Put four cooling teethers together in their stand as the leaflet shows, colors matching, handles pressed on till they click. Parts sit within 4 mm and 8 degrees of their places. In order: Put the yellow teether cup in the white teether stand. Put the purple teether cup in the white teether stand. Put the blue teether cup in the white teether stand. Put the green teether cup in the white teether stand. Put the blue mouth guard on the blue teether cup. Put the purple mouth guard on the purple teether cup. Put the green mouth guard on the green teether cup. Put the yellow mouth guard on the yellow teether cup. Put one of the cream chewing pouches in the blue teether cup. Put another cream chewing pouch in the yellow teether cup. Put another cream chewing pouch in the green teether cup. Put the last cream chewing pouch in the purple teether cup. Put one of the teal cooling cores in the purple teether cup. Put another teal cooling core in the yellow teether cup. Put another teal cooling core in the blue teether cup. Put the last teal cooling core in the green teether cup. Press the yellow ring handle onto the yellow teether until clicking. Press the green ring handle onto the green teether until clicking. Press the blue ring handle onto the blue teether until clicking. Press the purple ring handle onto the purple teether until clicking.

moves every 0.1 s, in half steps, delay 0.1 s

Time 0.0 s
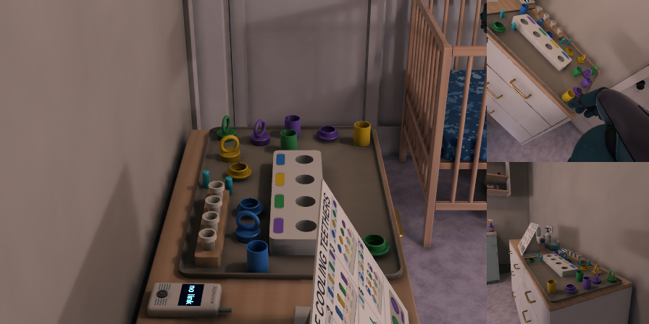C530 R652638629500600500401500487096t515488623i521606624m504606625r487607622l472604602e714524584

hold
R501500498 E506510
E520533
E536557
E543569
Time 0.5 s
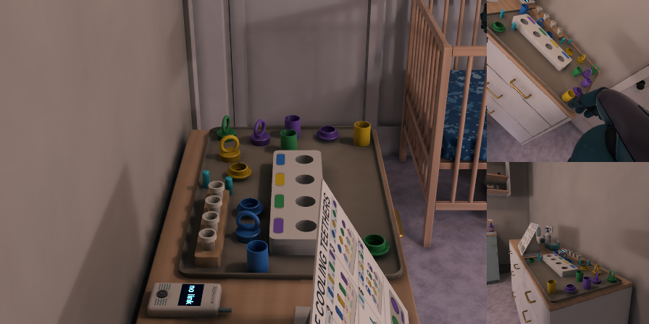C530 R652638628500600500401500487096t515488623i521606624m504606625r487607622l472604602e714524584

E536557
hold
hold
hold
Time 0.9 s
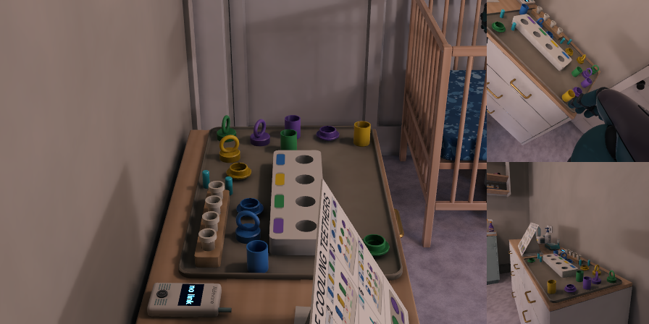C530 R652638628500600500401500487096t515488623i521606624m504606625r487607622l472604602e714524584

hold
hold
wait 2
B502498499
B509493497
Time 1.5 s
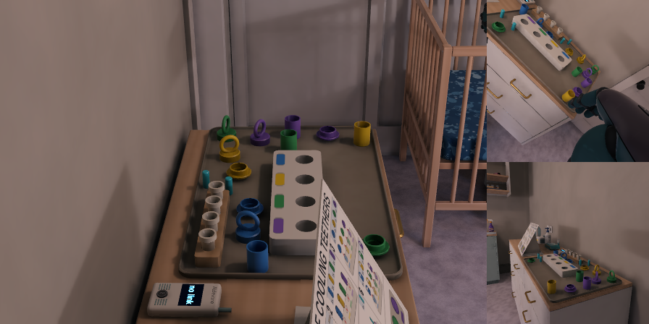C530 R652638628500600500401500487096t515488623i521606624m504606625r487607622l472604602e714524584

B519486494
B529479490
B537473487
B543468485
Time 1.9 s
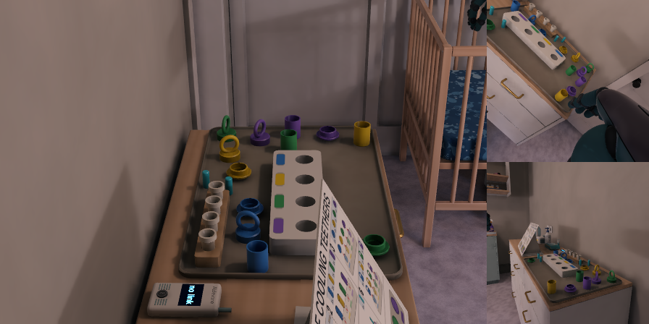C530 R644638636500600500401500490096t515488623i521606624m504606625r487607622l472604602e707524589

R498500502 B547464484
B549462483
B550462482
B549463483
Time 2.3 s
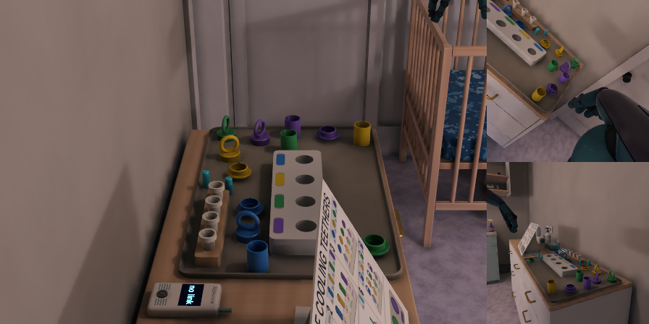C530 R626638654500600500400500495096t515488623i521606624m504606625r487607622l472604602e687524603

B545466484
B539470486
B532476488
B524482492
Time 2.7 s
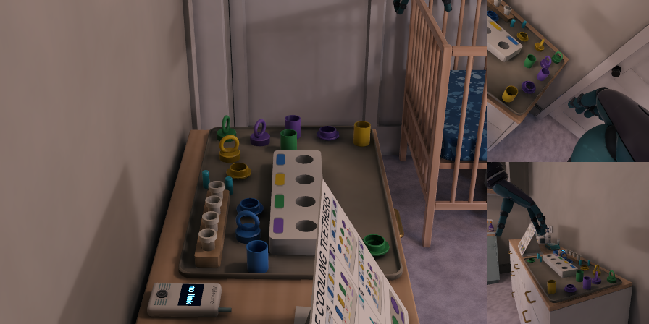C530 R610638671500600500400500499096t515488623i521606624m504606625r487607622l472604602e668524618

B515489495
hold
hold
B500500500
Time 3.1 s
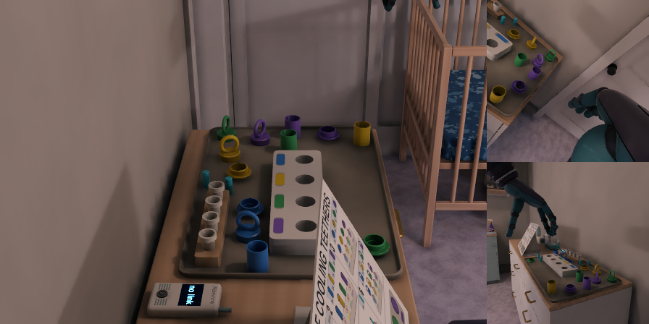C530 R606638676500600500400500501096t515488623i521606624m504606625r487607622l472604602e661524623

hold
Ri501500500r500489501l500498501
Ri502500500m501500500r500458494l502476507
Rm502500500r502436467l506446496
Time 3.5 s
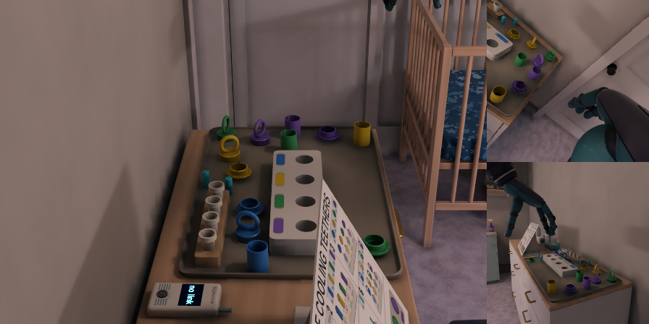C530 R606638676500600500400500501096t515488623i522605624m504606625r487600622l472603603e661524623

Ri502500500m502500500r503448447l507438468
Rr502475456l504462454
Rr501496479l502488462
Rl500500484
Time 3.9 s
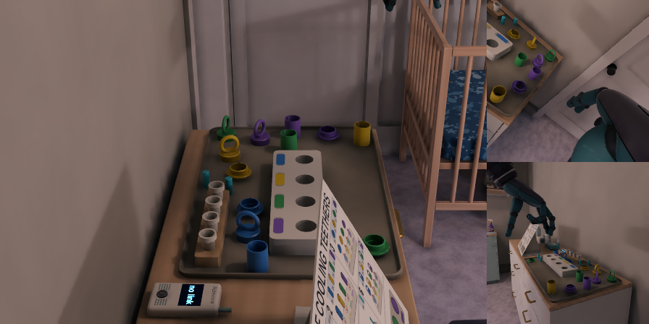C530 R606638676500600500400500501096t515488623i524605624m506606625r490539572l478538570e661524623

Rt500501500i500499500m500499500r500501495l501500494
R496506493t500512501i500485501m500488500
R489516486
R476534472t500514501i500487500m500488500
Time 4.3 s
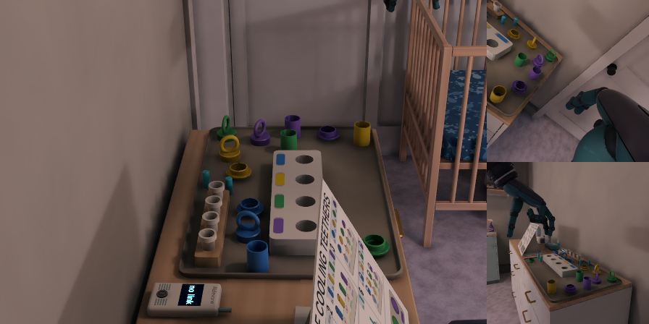C530 R605638675500600500400500501089t515494624i524596626m506600625r490540567l479539559e661524623

R463552461t500512500i500489500m500488500
R450570447t500512500i500495500m500488500
R442584439t500506500i500495500m500495500
R436592432t500504500i500497500m500495500
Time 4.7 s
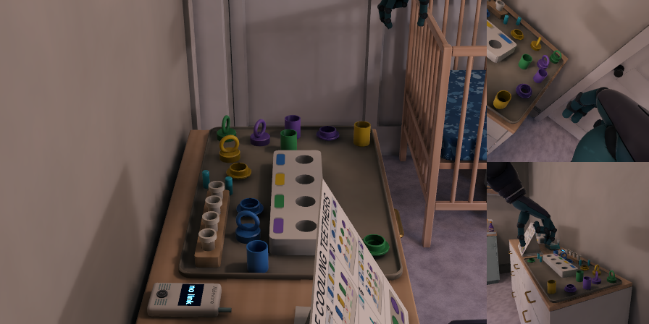C530 R599648668500600500400500501060t515509624i524584625m506585625r490540566l479539559e660527628

R434596430t500508500i500494500m500496500r500500499
R434598430t500499500i500499500m500499500
R434600430t500509499i500495500m500495499r500501498l500500499
R436600430t500497500i500502500m501500500r500501500l500500501
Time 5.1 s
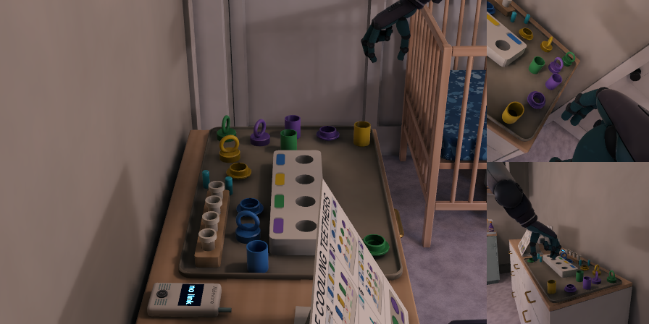C530 R587666657500600500400500501053t515513624i524580625m506582625r490540566l479539559e660538643

R436598432t500498500l500500501
R441594437m500502500r500500501l500500501
R447588446
R460576457e496646550
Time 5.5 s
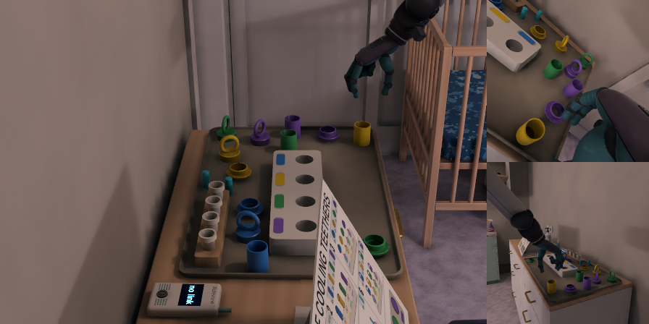C530 R576683645501600499400501501054t515512624i524582625m507581625r490541566l479539560e664567665

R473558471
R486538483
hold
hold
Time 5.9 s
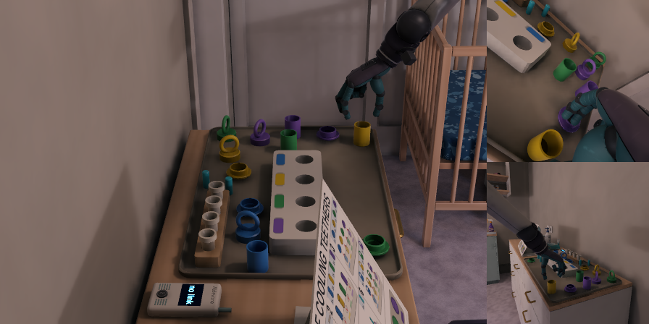C530 R571693640500600500400500501055t515512624i524582625m506582625r490540566l479539560e663587671

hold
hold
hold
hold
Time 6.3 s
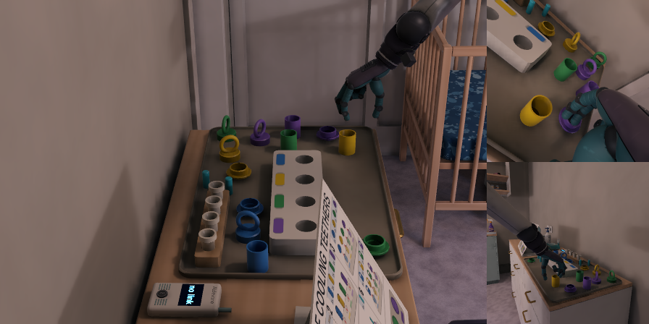C530 R571693640500600500400500501055t515512624i524582625m506582625r490540566l479539560e663588672

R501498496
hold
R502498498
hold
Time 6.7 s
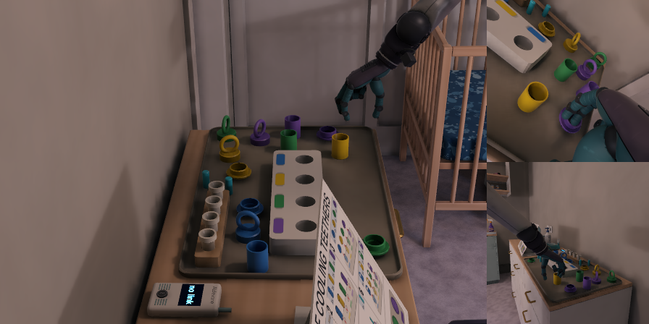C530 R571693640500600500400500501055t515512624i524582625m506582625r490540566l479539560e663588672

hold
R496490493
R488480482
R467476462
R451482445e447518503
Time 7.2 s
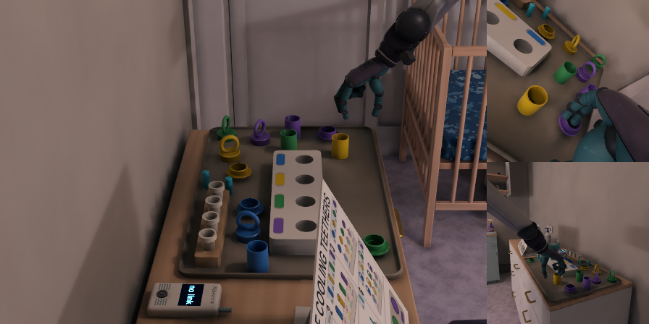C530 R570691638500600500400500501055t515512624i524582625m506582625r490540566l479539560e662587671

R439494433e431540505
R438504431e431552504
R451512445e439548501
R467518462
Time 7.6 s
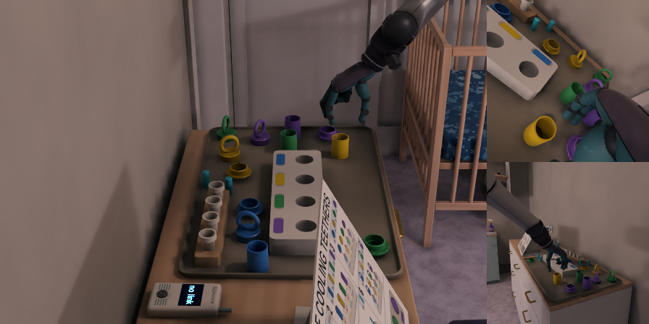C530 R559691628500600500400500501055t515512624i524582625m506582625r490540566l479539560e652592672

R486514481502500502500
hold
hold
R502498500500500500500
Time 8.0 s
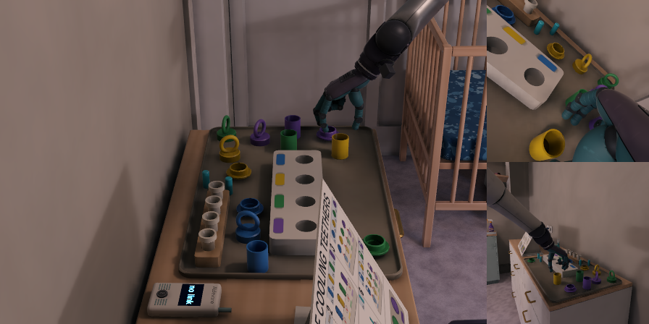C530 R556693624500600501400500501055t515512624i524582625m506582625r490540566l479539560e646597672

hold
hold
R502508498
R502518498
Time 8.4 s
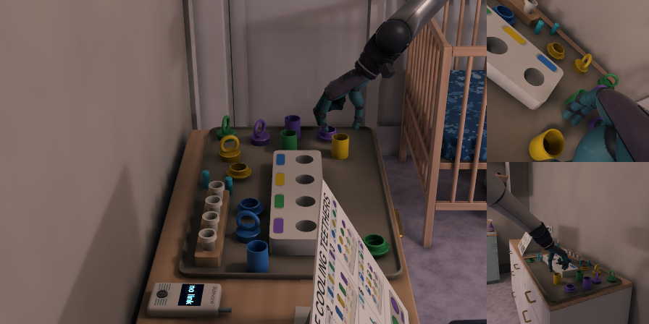C530 R556693624500600501400500501055t515512624i524582625m506582625r490540566l479539560e646597672

R502530498498500500500
R502534500
R502532500e502536502
R502526498
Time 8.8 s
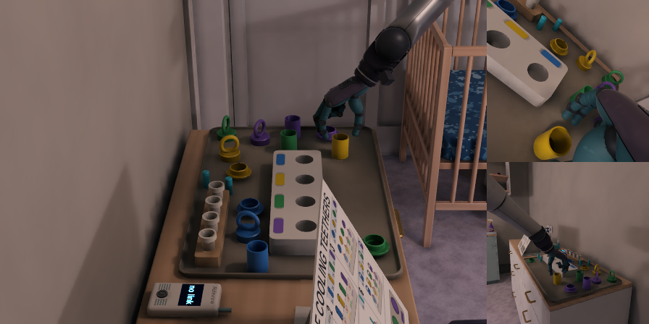C530 R556698624500600500400500501055t515512624i524582625m506582625r490540566l479539560e646601672

R502518498
Rt500506500i500495500m500495500
R502504500
R502504500i500495500
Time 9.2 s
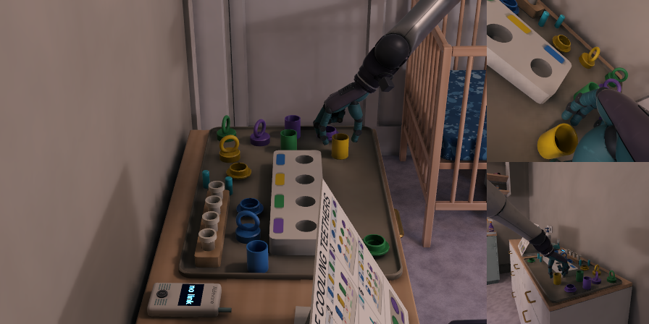C530 R556701624500600500400500501053t515512624i524581625m506581625r490540566l479539560e646605672

Rt500504500i500495500m500495500
Rt500504500i500495500
Ri500495500m500496500
R502498498t500504500i500495500m500496500
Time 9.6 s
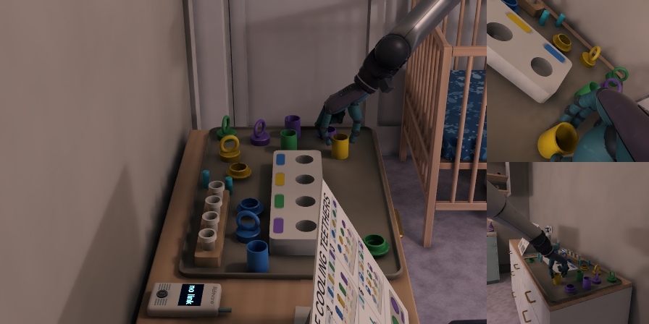C530 R556702624500600500400500501039t515519624i524573625m506574625r490540566l479539560e646606672

Rt500504500i500495500m500496500
Rt500499500i500499500m500496500
Rt500502500i500498500m501500500
Rt501510498i499495499m500497499r500500499l500500499
Rt502519496i499492498m500494498r500500497l501500497
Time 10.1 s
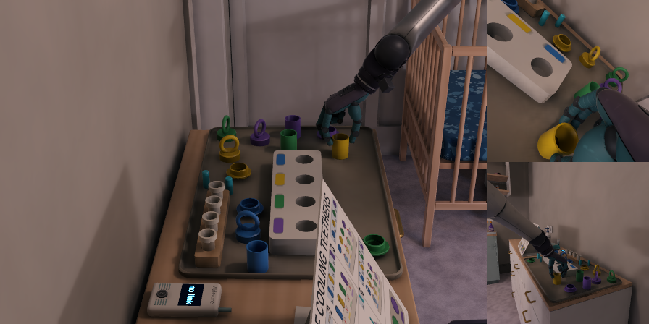C530 R556702624500600500400500501036t515519625i524571626m506570625r490540566l479539560e646606672

R502496498t502521495i499490497m499492497
R502484498i499489497m500491497r500500497l501501497
R499468496r500500497l501501497
R493446487t501516496i498490498m500493498e494458499
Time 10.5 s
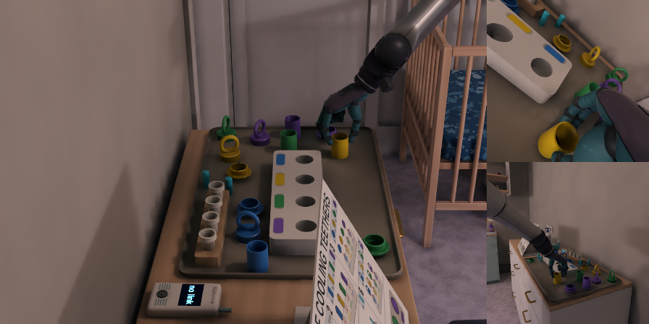C530 R556701624500600500400500501033t515522624i524570625m506570625r490540563l479539557e646605672

R484432471i498491498r500500497l500500498e476450495
R469430439r500500497l500500498e448466489
R452440412t502516497m500494498l500500498e421484482
R442454394r500501497l500501498e398500475
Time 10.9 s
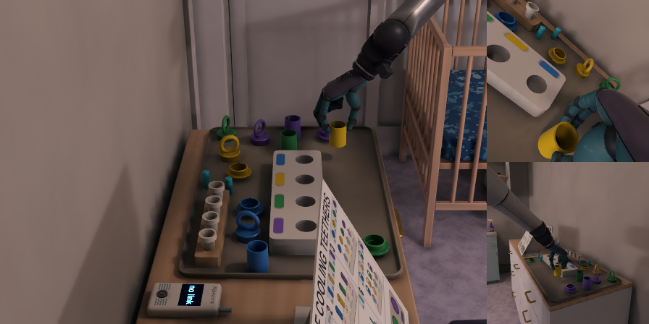C530 R553691620500600500400500501033t515522624i524570625m506570625r490540560l479540554e642598671

R437466387e386514465
R434478383e380522456
R436488383e378526444
R442498392r499501499l500501499e389528442
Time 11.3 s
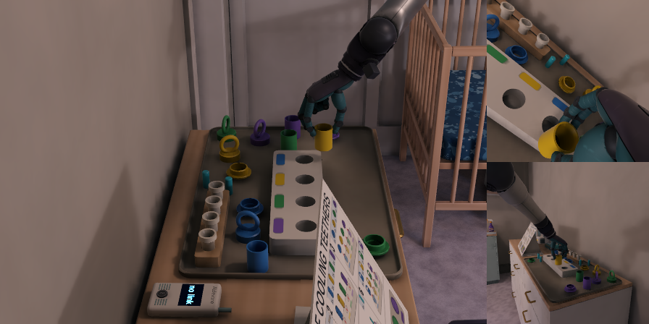C530 R542684601500600500400500501033t515522624i524570625m506570625r490541557l479541552e623599666

R449506407e406528444
R465516432
R478520456
R489514478
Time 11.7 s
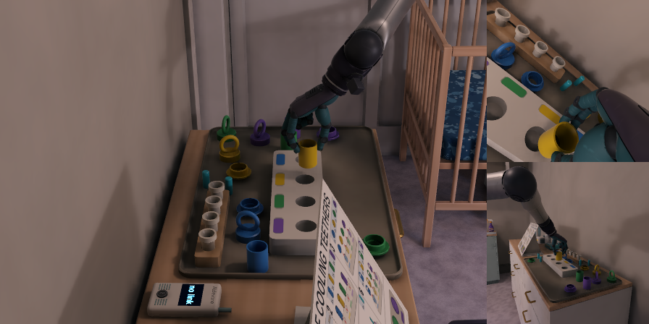C530 R533685584500600500400500501033t515522624i524570625m506570625r490542556l478542551e606604657

hold
R502502498
hold
hold
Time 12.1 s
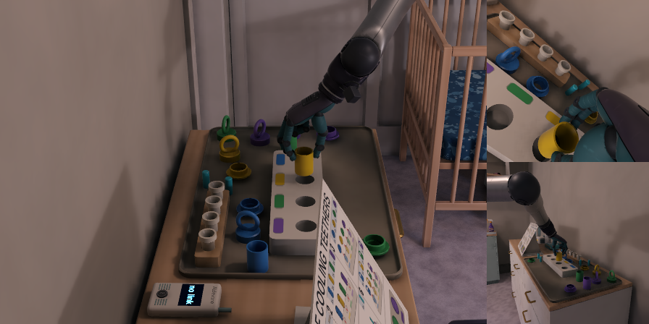C530 R531687581500600500400500501033t515522624i524570625m506570625r490542556l478542551e603605654

hold
hold
R502498502
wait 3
R502508502
R502516502
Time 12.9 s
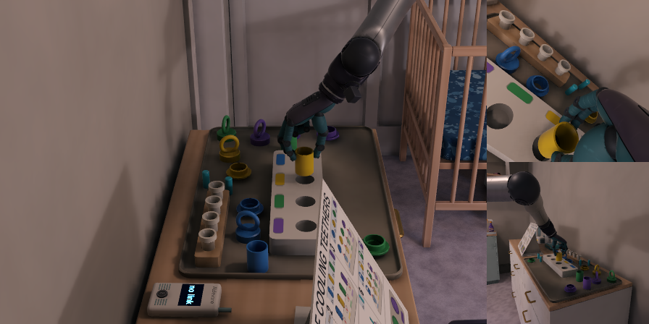C530 R531687581500600500400500501033t515522624i524570625m506570625r490542556l478542551e604605655

R502520502e500520498
R502518502
R502516502
R504518499
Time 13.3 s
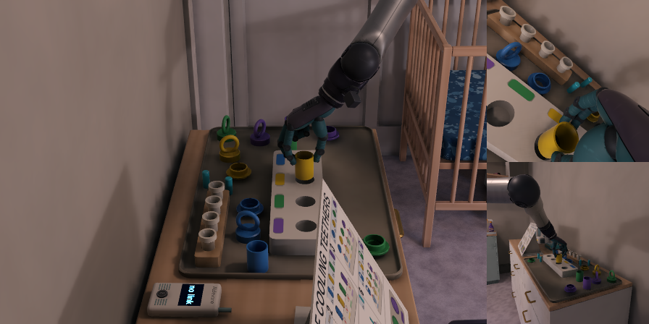C530 R531690581500600500400500501033t515522624i524570625m506570625r490542556l478542551e604608655

R502520500
R502524500
R502526500
R502526500e499524496
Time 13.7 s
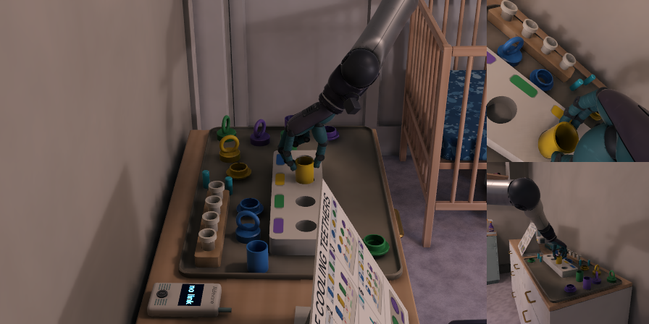C530 R532694582500600500400500501033t515522624i524570625m506570625r490542556l478542551e603610654

R502520500
R502516500
hold
hold
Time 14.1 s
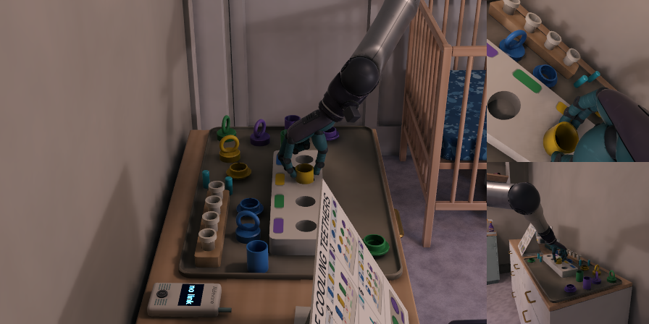C530 R532698582500600500400500501033t515522624i524570625m506570625r490542556l478542551e603613654

hold
hold
Rt500508498i500495499m500497499
R502496500t500499500i500499500m500499500
Rt500498500i500502500m500502500
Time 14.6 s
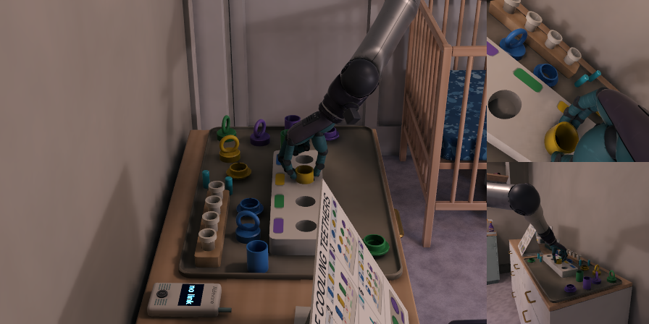C530 R532699581500600500400500501034t515521624i524570625m506570625r490542556l478542551e603614654

R502494500t500496500i500505500m500504500
R502486502t500491500i500512500m500511500r500499502l500499501
R502474508m500511500l501497503
R502462526t500495500i500506500m500507500r500499506l501498505e518470517
